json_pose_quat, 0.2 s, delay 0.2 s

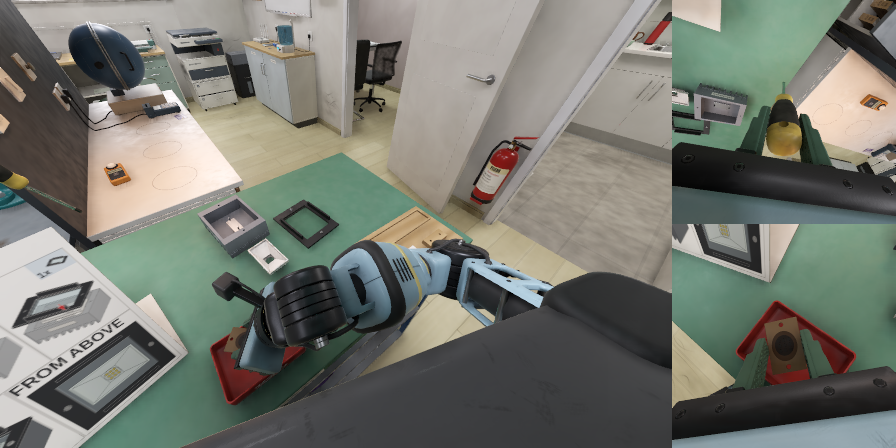R 329 87 84, 23 56 -80, 92 -39 0, 39. L 625 411 318, 32 -11 -94, 76 62 18, 33. Base. Head -18 47. Camera 167 -25 499, 65 -21 -73, -31 -95 0
{"right": {"position": [0.329, 0.087, 0.084], "rotation": [0.178, -0.790, -0.523, -0.266], "gripper": 0.039}, "left": {"position": [0.625, 0.411, 0.318], "rotation": [0.168, 0.434, 0.885, 0.022], "gripper": 0.033}, "base": [0.000, 0.000, 0.000], "head": [-0.312, 0.816]}

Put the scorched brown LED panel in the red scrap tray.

{"right": {"position": [0.330, 0.083, 0.064], "rotation": [0.176, -0.791, -0.524, -0.261], "gripper": 0.035}, "left": {"gripper": 0.000}, "head": [-0.309, 0.817]}
